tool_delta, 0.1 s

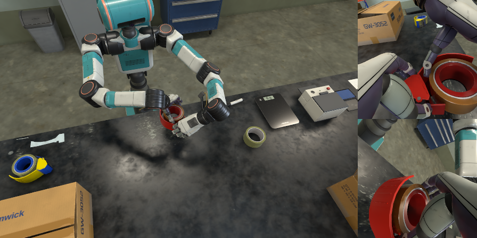R -6 819 588, 41 90 -14, 6 13 99, 92, tips 15 -5 123, 21 103 118, 5 101 123, -12 97 119, -28 96 101. L 26 829 523, -26 88 39, 83 0 56, 50, tips 15 -14 123, 21 -79 123, 4 -79 123, -13 -74 119, -28 -75 108. Camera 946, 2 83 56, 100 -2 0

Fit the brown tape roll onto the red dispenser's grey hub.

R501501502500500500485t501542497i498484503m501479500r500500500l500500500 L500500500500500500485t503462486i500523496m500516496r500506499
